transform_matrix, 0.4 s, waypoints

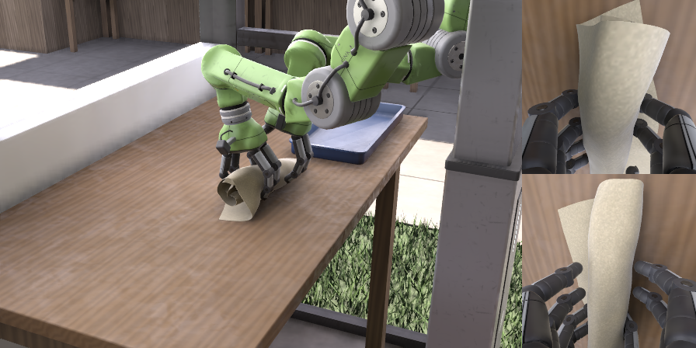R 316 -41 860, 24 5 -97, -97 0 -25, 63, tips 18 -40 147, 18 39 147, -18 39 146, -18 -40 146. L 319 48 842, -23 -5 -97, 97 0 -23, 37, tips 18 26 147, 18 -26 147, -18 -22 146, -18 21 145. Base. Camera -241 1179 1406, 40 -83 -39, -90 -44 0
right matrix: 0.015 -0.969 0.245 0.316 -0.999 -0.003 0.049 -0.041 -0.046 -0.245 -0.968 0.860; gripper: 0.063; thumb: 0.018 -0.040 0.147; index: 0.018 0.039 0.147; middle: -0.018 0.039 0.146; ring: -0.018 -0.040 0.146
left matrix: -0.011 0.972 -0.234 0.319 0.999 0.000 -0.046 0.048 -0.045 -0.234 -0.971 0.842; gripper: 0.037; thumb: 0.018 0.026 0.147; index: 0.018 -0.026 0.147; middle: -0.018 -0.022 0.146; ring: -0.018 0.021 0.145
base: 0.000 0.000 0.000

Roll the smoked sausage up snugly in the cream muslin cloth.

right matrix: 0.015 -0.969 0.245 0.316 -0.999 -0.003 0.047 -0.041 -0.045 -0.246 -0.968 0.861; thumb: 0.019 -0.040 0.147; index: 0.018 0.039 0.146
left matrix: 0.000 1.000 -0.011 0.319 0.999 -0.001 -0.052 0.049 -0.052 -0.011 -0.999 0.838; gripper: 0.067; thumb: 0.018 0.042 0.147; index: 0.018 -0.040 0.147; middle: -0.018 -0.042 0.147; ring: -0.018 0.043 0.146
